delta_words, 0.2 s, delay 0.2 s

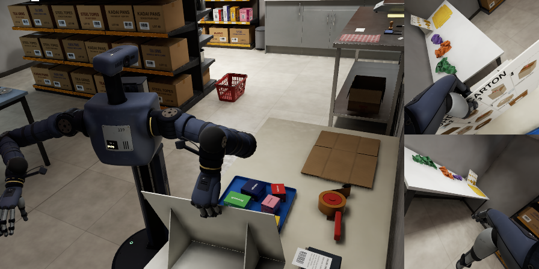R -742 826 898, 3 94 -34, 7 -34 -94, 96, tips 15 -12 123, 21 106 124, 4 106 125, -13 107 122, -28 104 102. L -44 676 747, 15 95 27, 45 -31 84, 0, tips 15 -38 124, 21 -50 126, 5 -50 125, -12 -48 122, -27 -50 109. Base. Camera 1786, -4 49 87, 100 9 0

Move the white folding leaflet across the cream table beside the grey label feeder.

R up 1 tipaway 0t500500500i500500500m500500500r500500500l500500500 L left 5 down 61 cw 2t503465481i498523488m500505497r501503498l500500500
